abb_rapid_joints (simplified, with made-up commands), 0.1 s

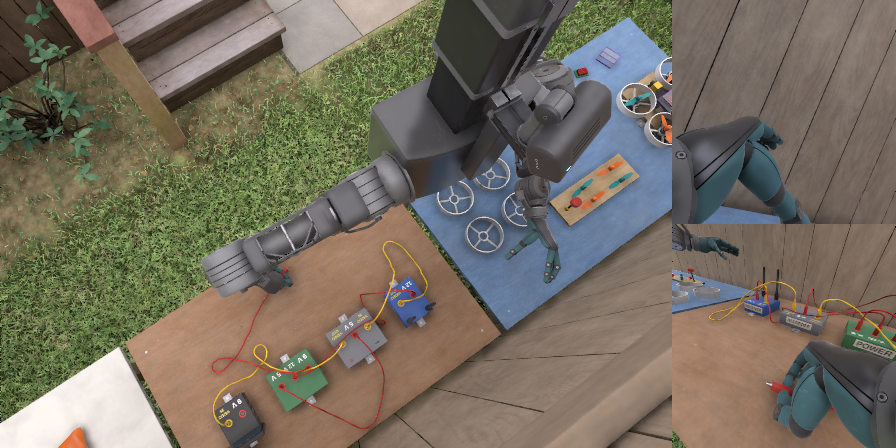R joints -17 97 -92 95 52 60 24, -5 -492 21, -13 42 -90, 95 30 0, 0, tips 19 36 106, 19 57 107, 7 44 64, -10 43 56. L joints -42 29 -15 134 -49 -4 119, 351 98 192, 44 -80 -40, -89 -32 -34, 96, tips 15 12 123, 21 -106 124, 4 -106 125, -13 -107 122. Torso joints 440. Base. Camera 333 -471 1530, -25 13 -96, 50 87 -2
T_ROB_R: MoveAbsJ [-17.3,96.6,-91.9,94.6,51.5,59.5,24.2], v10, fine, tool0;
T_ROB_R: g_MoveTo 0.0;
T_ROB_R: Set_thumb [18.5,36.3,105.6];
T_ROB_R: Set_index [18.7,56.7,107.5];
T_ROB_R: Set_middle [6.6,44.1,63.7];
T_ROB_R: Set_ring [-10.4,42.5,56.3];
T_ROB_L: MoveAbsJ [-41.6,29.2,-15.2,133.8,-49.2,-3.6,118.7], v10, fine, tool0;
T_ROB_L: g_MoveTo 96.0;
T_ROB_L: Set_thumb [15.1,12.0,123.1];
T_ROB_L: Set_index [21.1,-105.7,124.2];
T_ROB_L: Set_middle [4.0,-106.2,125.3];
T_ROB_L: Set_ring [-12.5,-106.9,121.5];
Set_torso [440.3];
Set_base [0.0,0.0,0.0];

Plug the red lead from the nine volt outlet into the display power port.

T_ROB_R: MoveAbsJ [-17.2,100.9,-93.4,97.8,54.9,62.8,18.0], v200, fine, tool0;
T_ROB_R: g_MoveTo 0.4;
T_ROB_R: Set_thumb [19.5,48.3,99.1];
T_ROB_R: Set_index [21.6,43.7,100.3];
T_ROB_R: Set_middle [6.6,45.1,62.0];
T_ROB_R: Set_ring [-10.4,43.0,55.1];
T_ROB_L: MoveAbsJ [-41.5,29.1,-15.2,133.7,-49.2,-3.6,118.7], v10, fine, tool0;
Set_base [0.1,0.0,0.0];
